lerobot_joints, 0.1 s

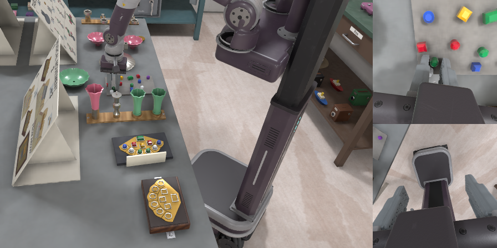R joints -23 7 16 119 0 38 23, 343 -69 334, 0 0 -100, 0 -100 0, 94. L joints 14 64 25 70 0 20 -69, 478 293 31, 0 0 -100, -82 -57 0, 20. Torso joints 787. Base. Camera -296 1208 906, 32 -68 -66, -84 -52 13
{"right_j1.pos": -23.0, "right_j2.pos": 6.7, "right_j3.pos": 16.2, "right_j4.pos": 119.2, "right_j5.pos": 0.0, "right_j6.pos": 37.9, "right_j7.pos": 23.0, "right_grip.pos": 100, "left_j1.pos": 14.0, "left_j2.pos": 63.8, "left_j3.pos": 25.4, "left_j4.pos": 70.4, "left_j5.pos": -0.2, "left_j6.pos": 20.0, "left_j7.pos": -69.2, "left_grip.pos": 21, "t1.pos": 786.5, "forward.pos": 0.0, "left.pos": 0.0, "turn_left.pos": 0.0}

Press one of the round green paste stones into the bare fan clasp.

{"right_j1.pos": -23.0, "right_j2.pos": 6.7, "right_j3.pos": 16.2, "right_j4.pos": 119.3, "right_j5.pos": 0.0, "right_j6.pos": 37.8, "right_j7.pos": 23.1, "right_grip.pos": 100, "left_j1.pos": 14.0, "left_j2.pos": 64.6, "left_j3.pos": 25.3, "left_j4.pos": 69.9, "left_j5.pos": -0.2, "left_j6.pos": 19.7, "left_j7.pos": -69.2, "left_grip.pos": 21, "t1.pos": 786.6, "forward.pos": 0.0, "left.pos": 0.1, "turn_left.pos": 0.0}
